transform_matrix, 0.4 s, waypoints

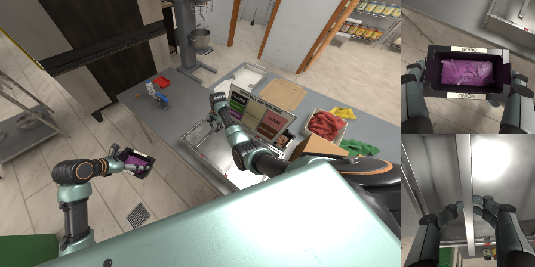R 574 -265 993, -3 0 -100, -87 -49 2, 14, tips 0 -16 144, 12 15 145, -12 15 145. L 440 201 1110, 39 -34 -86, -65 -76 1, 126, tips 0 83 141, 12 -81 142, -12 -83 141. Base. Camera 122 -22 1689, 53 -18 -83, -31 -95 0
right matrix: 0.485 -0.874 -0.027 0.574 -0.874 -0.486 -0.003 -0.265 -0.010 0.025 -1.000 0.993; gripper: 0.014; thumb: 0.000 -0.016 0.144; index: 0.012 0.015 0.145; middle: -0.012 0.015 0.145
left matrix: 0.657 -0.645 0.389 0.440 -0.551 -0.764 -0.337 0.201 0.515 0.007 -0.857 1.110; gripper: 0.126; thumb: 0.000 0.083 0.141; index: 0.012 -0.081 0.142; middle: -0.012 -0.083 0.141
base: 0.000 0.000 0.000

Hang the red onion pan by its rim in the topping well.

right matrix: 0.478 -0.878 -0.028 0.529 -0.878 -0.478 -0.004 -0.290 -0.010 0.026 -1.000 0.987; gripper: 0.000; thumb: 0.000 0.004 0.134; index: 0.012 -0.002 0.138; middle: -0.012 0.000 0.139
left matrix: 0.657 -0.645 0.390 0.440 -0.551 -0.764 -0.336 0.201 0.515 0.006 -0.857 1.111; thumb: 0.000 0.057 0.150; index: 0.012 -0.061 0.149; middle: -0.012 -0.062 0.149
